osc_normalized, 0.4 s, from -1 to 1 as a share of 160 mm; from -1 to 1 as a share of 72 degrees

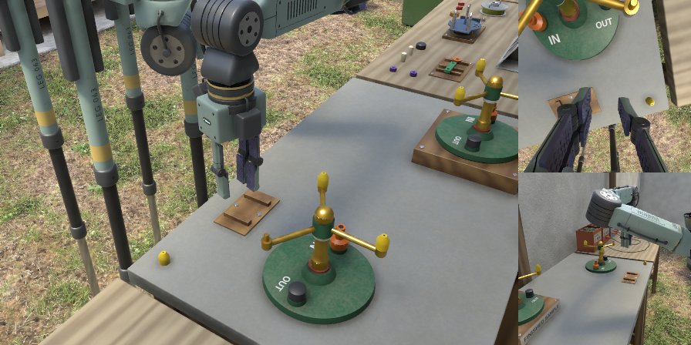R 562 -186 150, 1 0 -100, -19 -98 -1, 34. Base. Camera 993 -635 612, -53 62 -58, 76 65 0

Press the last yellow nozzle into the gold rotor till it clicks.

[-0.288, -0.365, -0.314, 0.000, 0.004, 0.000, 0.43, 0.000, 0.000, 0.000]
